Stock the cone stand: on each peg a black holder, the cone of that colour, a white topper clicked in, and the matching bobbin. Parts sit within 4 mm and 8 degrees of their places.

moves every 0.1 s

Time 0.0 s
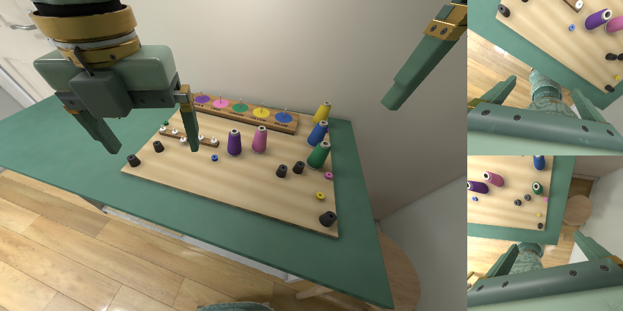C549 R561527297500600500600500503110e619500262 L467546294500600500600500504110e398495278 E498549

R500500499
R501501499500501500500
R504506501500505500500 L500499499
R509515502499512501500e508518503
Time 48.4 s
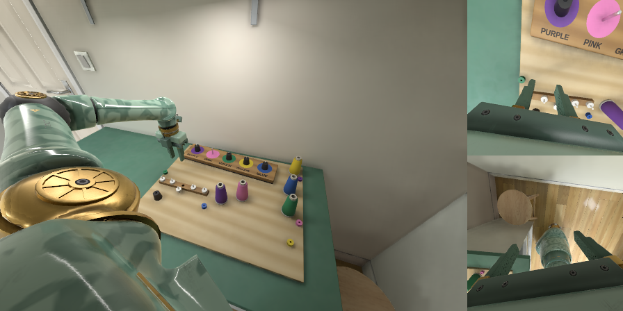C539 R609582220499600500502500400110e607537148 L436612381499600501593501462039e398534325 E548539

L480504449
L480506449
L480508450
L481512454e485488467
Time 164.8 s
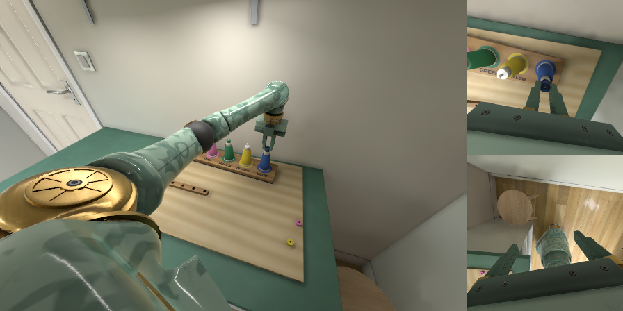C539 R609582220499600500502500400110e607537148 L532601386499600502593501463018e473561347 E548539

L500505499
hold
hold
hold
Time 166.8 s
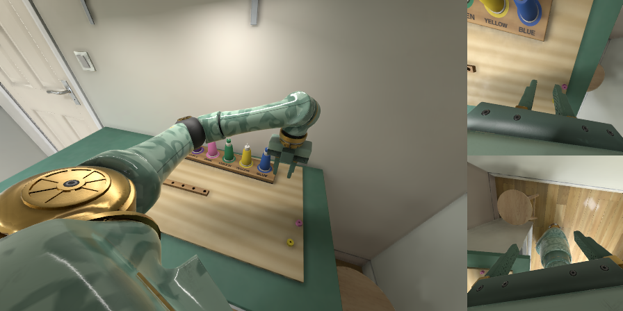C539 R609583220499600500502500400110e607537148 L537596342500600502593501463033e468559348 E548539

L506510451e512507496
L505513452e514511495
L505517453e515513494
L505521455e515515492
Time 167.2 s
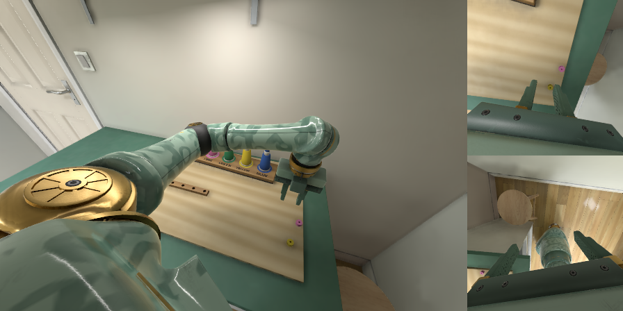C539 R609582220499600500502500400110e607537148 L539602321500600502593501463033e473562346 E548539

L504527460499500500500e514520489
L503533465e510526487
L502538473e506531486
L502541482
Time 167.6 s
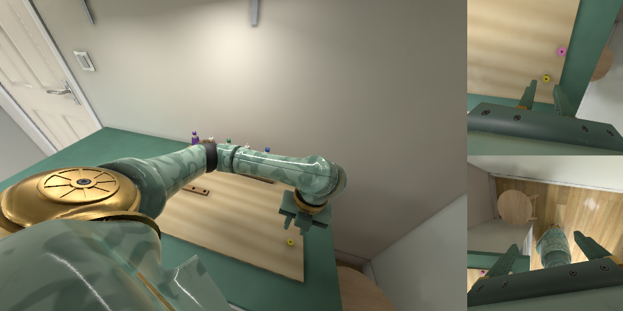C539 R609582220500600500502500400110e607537148 L541615308500600501593501463033e479573341 E548539

L501537490
L500526497
L499514499
L499505500
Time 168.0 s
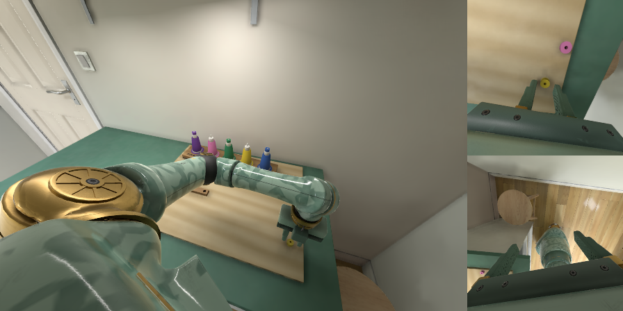C539 R609582220500600500502500400110e607537148 L541627306500600501593500463033e477581337 E548539

hold
hold
hold
L500503499499500500494
L500507499
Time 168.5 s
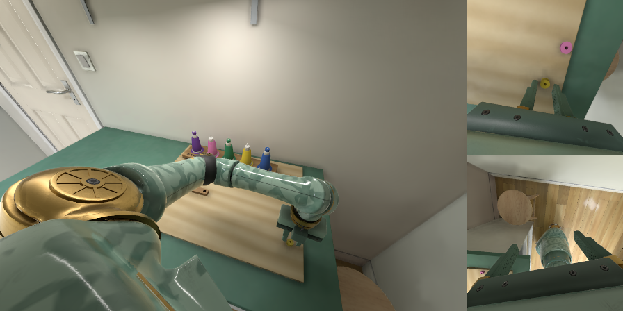C539 R609582220499600500502500400110e607537148 L541628306500600500593500462027e477582337 E548539

L500509500
L499508500
L499505500
hold
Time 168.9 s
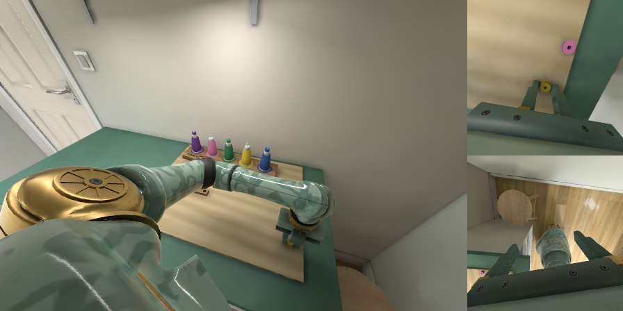C539 R609582220499600500502500400110e607537148 L541631306500600500593500462027e476584335 E548539

hold
hold
L500499500500500500494
hold
L500499499500500500494
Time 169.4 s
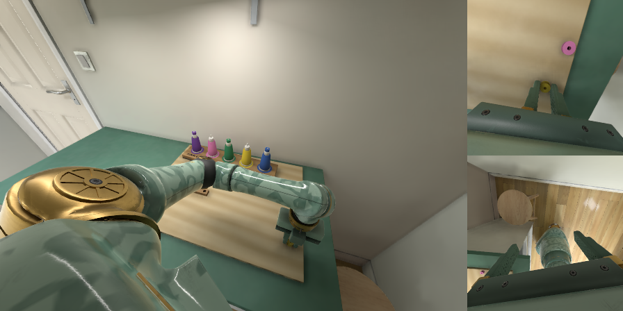C539 R609582220499600500502500400110e607537148 L541631306500600500593500463021e476584335 E548539

hold
L499500500500500500494
hold
L500496500
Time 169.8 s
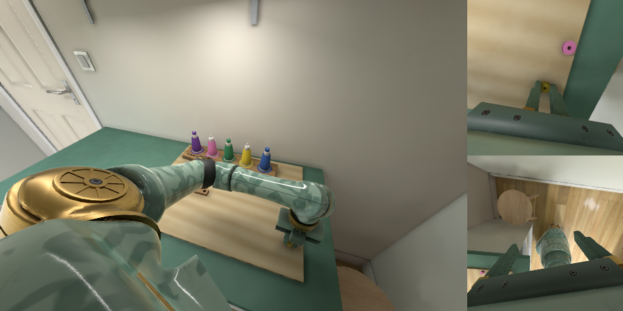C539 R609582220499600500502500400110e607537148 L541631306500600500593500463018e476584336 E548539

L500489500
L499478502e502489506
L498466505
L496458511
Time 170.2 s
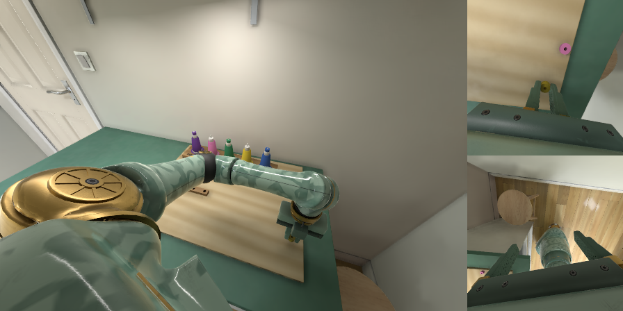C539 R609582220499600500502500400110e607537148 L541622307500600500593500463018e477578339 E548539

L493457519
L491459526
L489463533e483474514
L487469538e479480511
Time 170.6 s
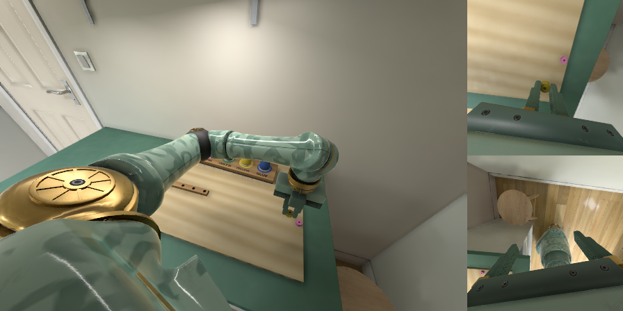C539 R609582220499600500502500400110e607537148 L537605318500600500593500463018e473565346 E548539

L486475541e477483509
L485480544e477486507
L485483546e478489506
L485486547501500500500e480492504
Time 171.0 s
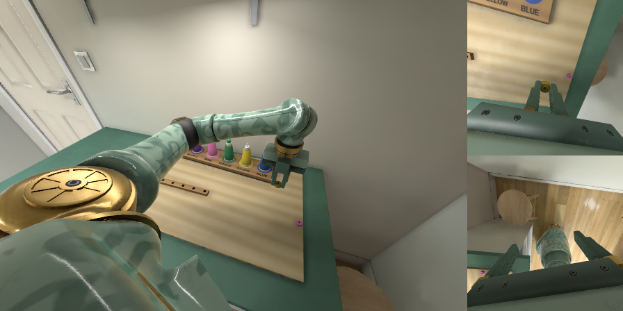C539 R609582220499600500502500400110e607537148 L531596337500600500593500463018e463559349 E548539

L484489547
L484491547
L484493547
L484495547
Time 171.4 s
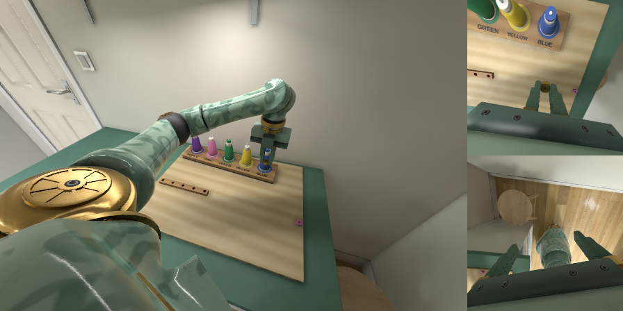C539 R609582220500600500502500400110e607537148 L524591358499600500593501463018e456556350 E548539

L484497547e494503499
L484498547
L484499547
L485501546
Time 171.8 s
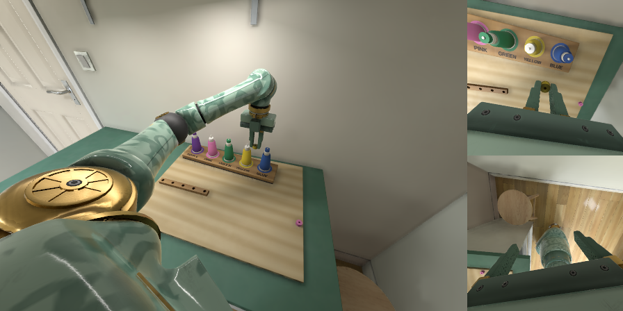C539 R609582220500600500502500400110e607537148 L517590378499600500593501463018e455556350 E548539

L486504544
L489507534
L494510519
L498511508
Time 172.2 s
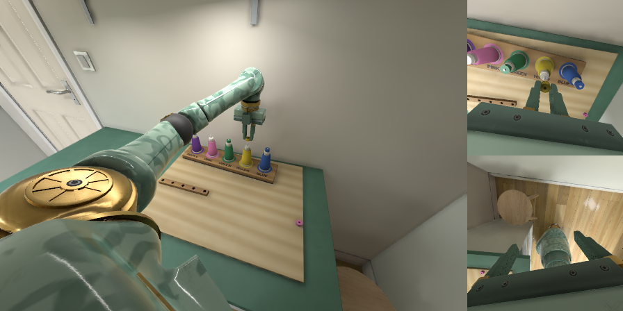C539 R609582220500600500502500400110e607537148 L512593393499600501593501463018e458557349 E548539

L500508502
L501505500
L500503499
L500502499
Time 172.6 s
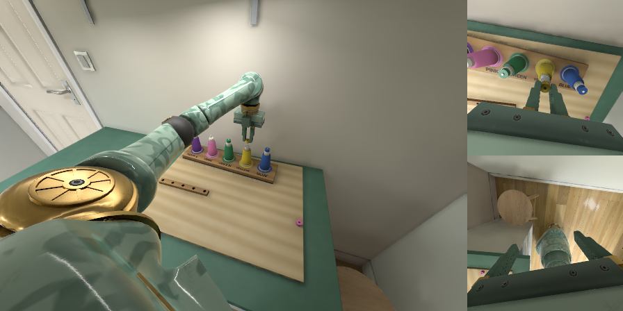C539 R609582220499600500502500400110e607537148 L512596394499600501593502463018e459559349 E548539

hold
hold
hold
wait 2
L500501500
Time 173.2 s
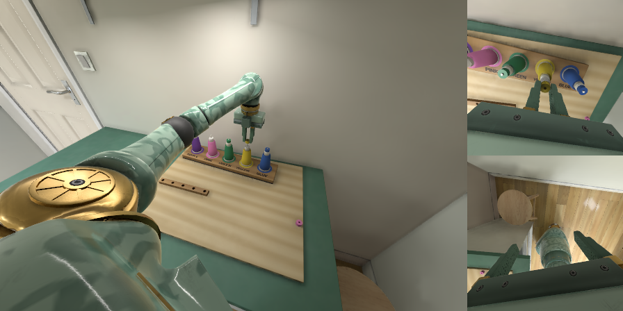C539 R609582220499600500502500400110e607537148 L512596394499600501593501463018e459559349 E548539

L500503500e503505499
L499505500
L499506500
L499507500
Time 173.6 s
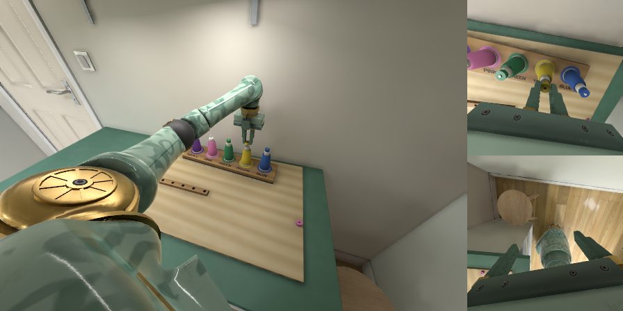C539 R609582220499600500502500400110e607537148 L512599394499600501593501463018e459561349 E548539

L500508499
L500507499
L500505500
L499502500499500500500
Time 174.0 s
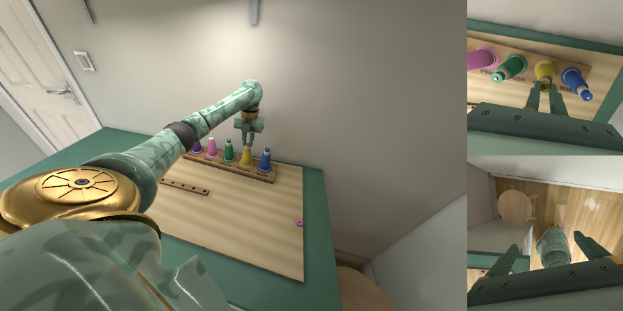C539 R609582220499600500502500400110e607537148 L512601394499600501593501463018e459562348 E548539

L499501500
hold
hold
L500501500500500500515
hold
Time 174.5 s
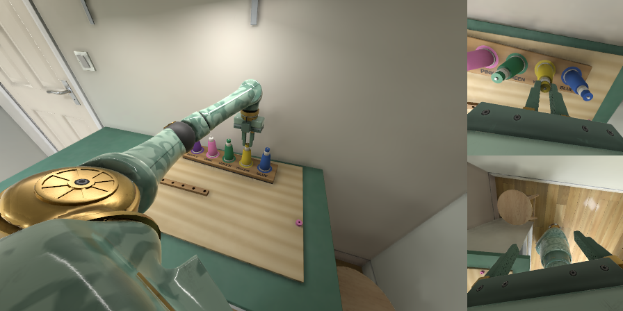C539 R609582220499600500502500400110e607537148 L512601394499600501593501463031e459562348 E548539

hold
hold
L499495499
L500489499
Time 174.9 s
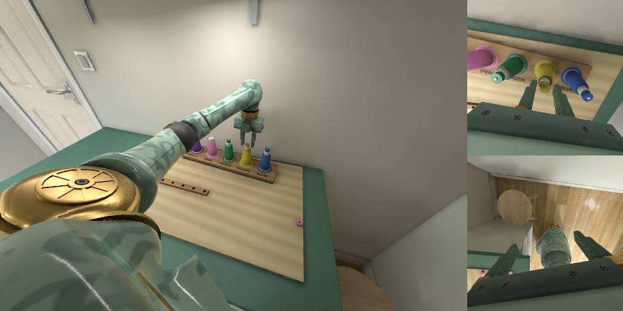C539 R609582220499600500502500400110e607537148 L512601394499600501593501463033e459562348 E548539

L504483492
L510480481
L517483469
L522491460
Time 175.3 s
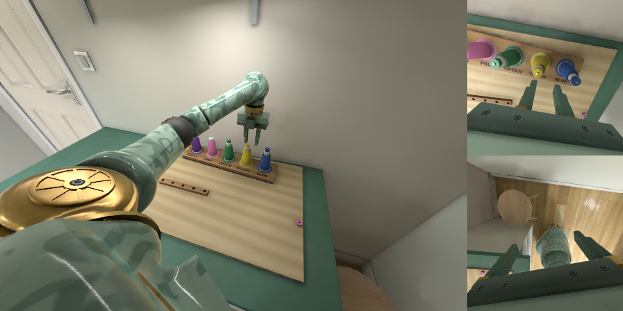C539 R609582220500600500502500400110e607537148 L516594386499600501593501463033e458559349 E548539

L524499456
L525502455e507504499
L526503455e512505498
L526504455e514504498
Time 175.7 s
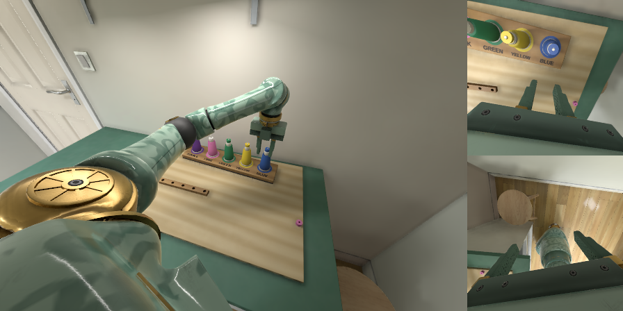C539 R609582220499600500502500400110e607537148 L527595367499600501593501463033e461559349 E548539

L525505455e516503498
L525508455500500500500e518505497
L524510456e521507495
L524512456e522509493
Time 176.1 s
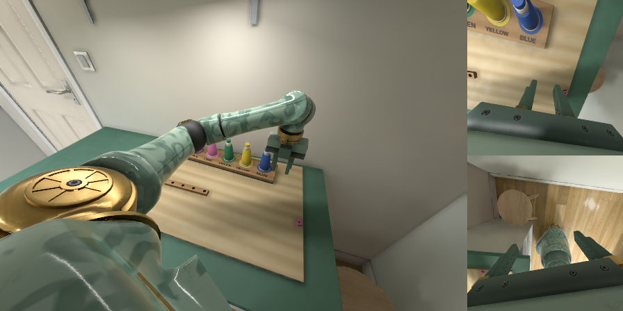C539 R609582220500600500502500400110e607537148 L538598348499600501593501463033e469561348 E548539

L523516458e523512491
L522521460
L521526463
L518532467
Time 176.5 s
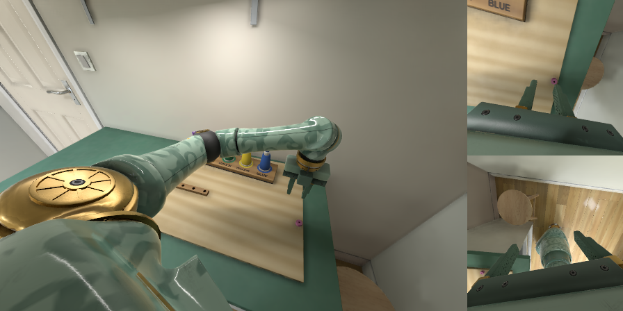C539 R609582220500600500502500400110e607537148 L548607330499600501593501463033e480567343 E548539

L514538474500500499500
L509541482e506532482
L505536491e501528484
L501526497e498519489
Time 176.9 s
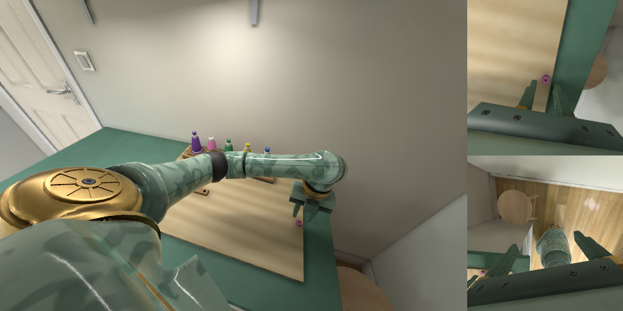C539 R609582220499600500502500400110e607537148 L553624322500600501593500463033e483579336 E548539

L500514499
L499505500
hold
hold
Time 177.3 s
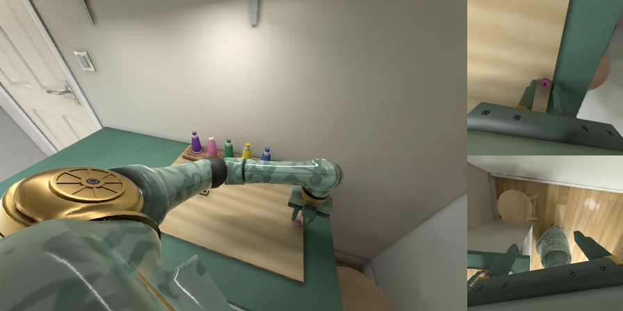C539 R609583220499600500502500400110e607537148 L553628322500600501593500463033e483582334 E548539

hold
L500504500500500500494
L499508500
L499509499
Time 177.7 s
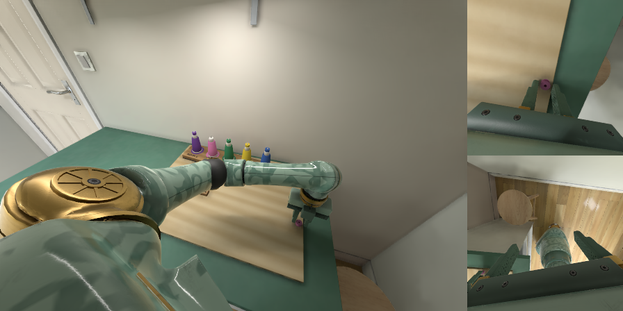C539 R609583220499600500502500400110e607537148 L552630322500600501593500463027e482583334 E548539

L500508500
hold
hold
L499500500
hold
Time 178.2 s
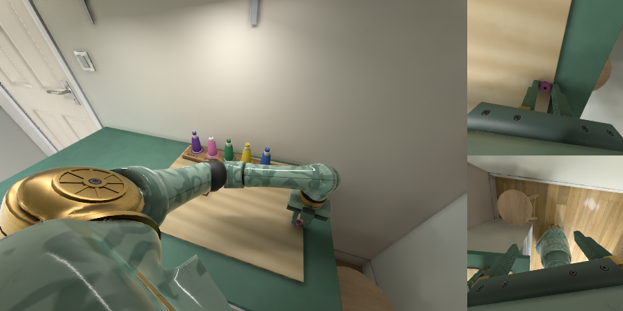C539 R609583220499600500502500400110e607537148 L553632322500600501593500463027e482584333 E548539

hold
hold
L500499499500500500494
hold
hold
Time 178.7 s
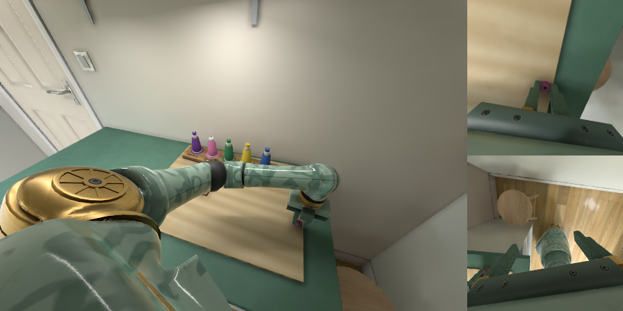C539 R609583220499600500502500400110e607537148 L553632322500600501593500463021e482584333 E548539

L499500500500500500494
hold
hold
L500496500
L500490500500500500494
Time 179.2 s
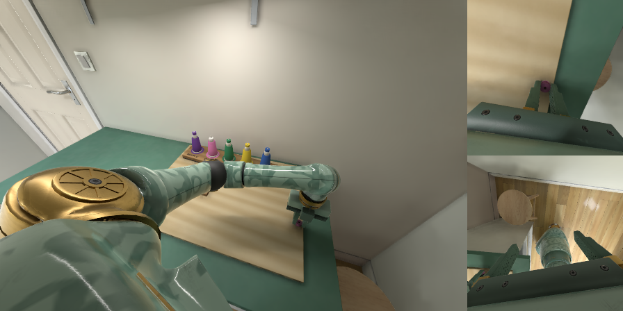C539 R609583220499600500502500400110e607537148 L553631322500600501593500463019e482584333 E548539

L498478502
L495465506
L489458512
L483457518e487473519
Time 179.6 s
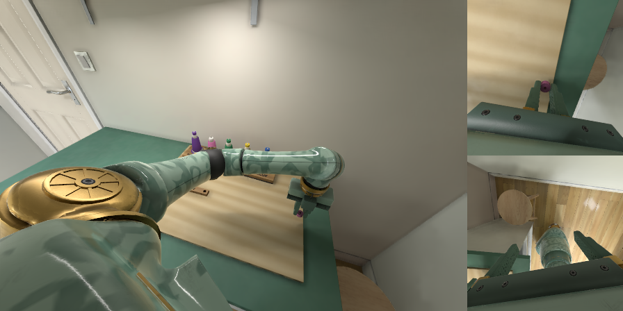C539 R609583220499600500502500400110e607537148 L550618325501600501593500463019e481575339 E548539

L477461524e480475518
L473466529e475477517
L470471532
L468476535
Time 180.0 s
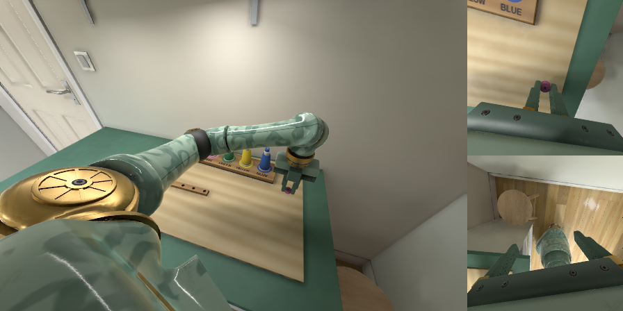C539 R609582220499600500502500400110e607537148 L541604335501600501593500463019e470565346 E548539

L467480536
L466484537e467489505
L465486537e468492503
L465489537e469493501
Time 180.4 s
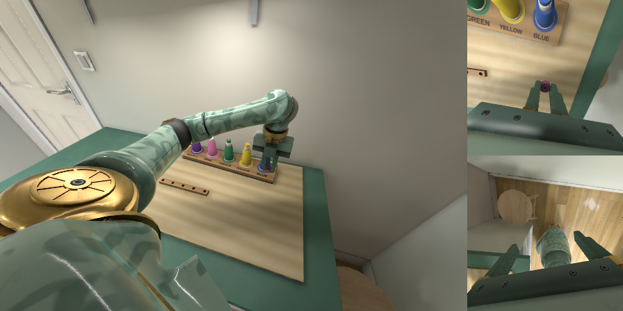C539 R609582220499600500502500400110e607537148 L525596352500600500593500463019e456560349 E548539

L465491538e471493500
L465492538e473493499
L464493537e476494498
L465494538e479495497
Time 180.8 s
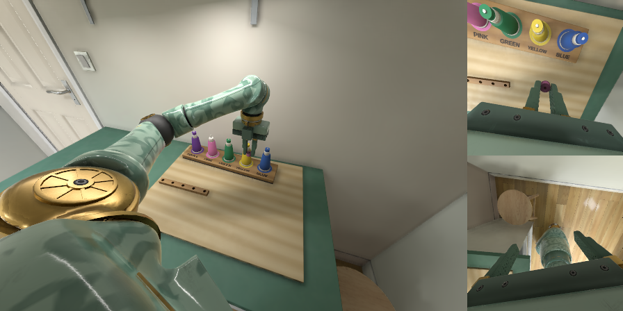C539 R609582220499600500502500400110e607537148 L509592369500600500593501463019e444557349 E548539

L465495538e482496497
L465497538
L464498538
L465498538
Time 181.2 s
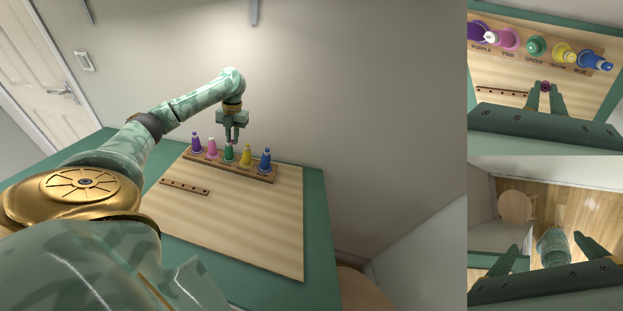C539 R609583220499600500502500400110e607537148 L494591386499600500593501463019e437555347 E548539

L465498537
L465499537
L466501537
L468504535
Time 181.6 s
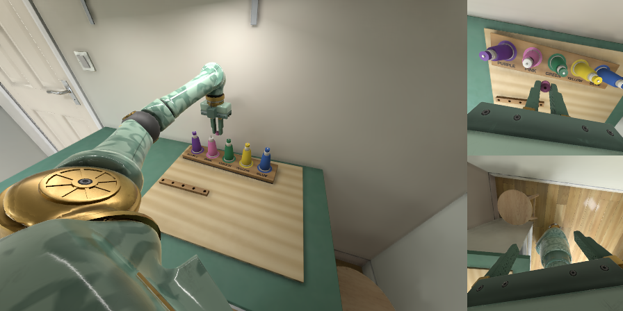C539 R609583220500600500502500400110e607537148 L481590400499600500593501463019e436554348 E548539

L476507527e511505502
L486510515
L495511506
L499508502
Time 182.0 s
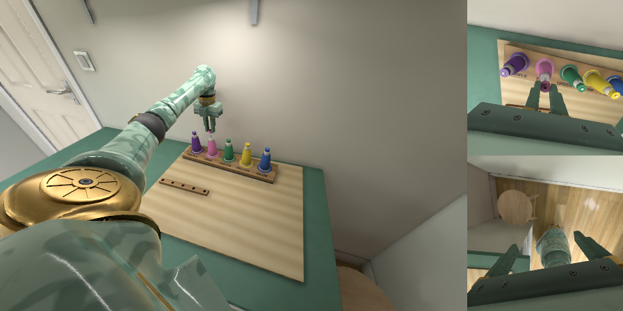C539 R609582220499600500502500400110e607537148 L471593410499600501593502463019e439556348 E548539

L500505500
L501503499
hold
L500500500
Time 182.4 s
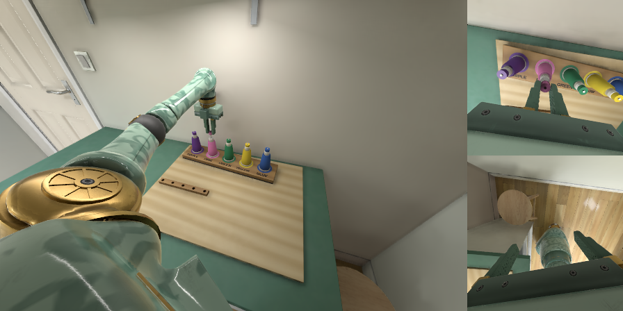C539 R609582220500600500502500400110e607537148 L471596410498600501593502463019e439557348 E548539

hold
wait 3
L499502499
L499504499
L499505500
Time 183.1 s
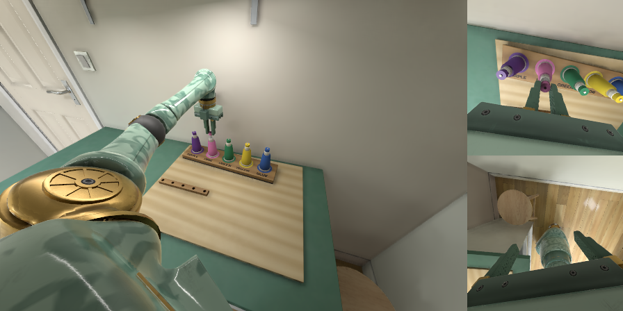C539 R609582220499600500502500400110e607537148 L471597410498600501593502463019e439557348 E548539

L500505500
L500507499
L500510499
L500509500
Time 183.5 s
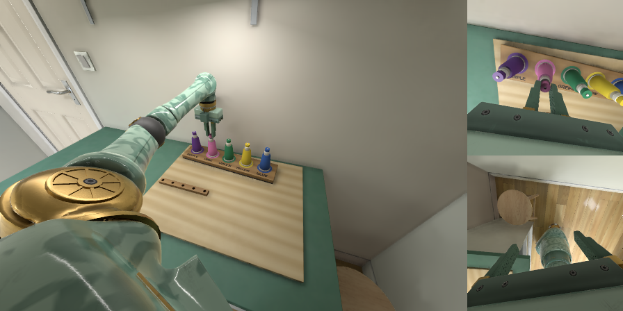C539 R609582220499600500502500400110e607537148 L471600410498600501593502463019e439558347 E548539

L499505500
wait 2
L500501500
hold
L500501500500500500540
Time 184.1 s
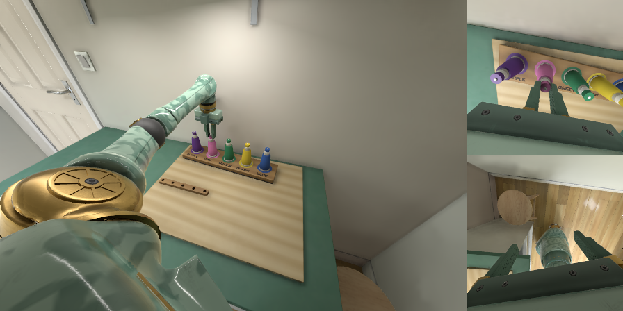C539 R609582220500600500502500400110e607537148 L471601410499600501593502463019e439559347 E548539

L500501500500500500540
L500501500500500500540
L500499499500500500512
L500499499
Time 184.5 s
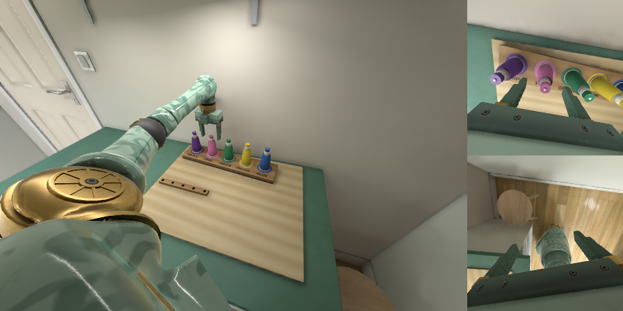C539 R609582220499600500502500400110e607537148 L471601410498600501593502463070e439559347 E548539

hold
L500499500
L500492500
L499484499
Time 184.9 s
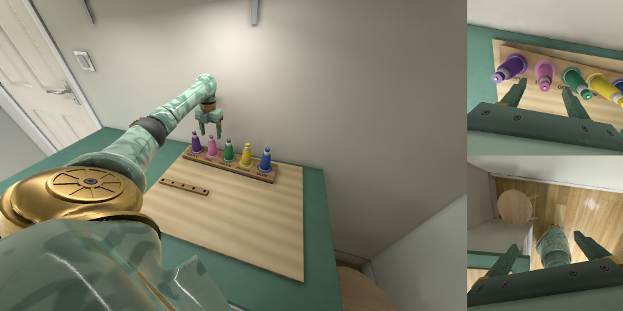C539 R609582220500600500502500400110e607537148 L471599410499600501593502463070e439559347 E548539

L499472496
L499463490
L497464479
L495471468
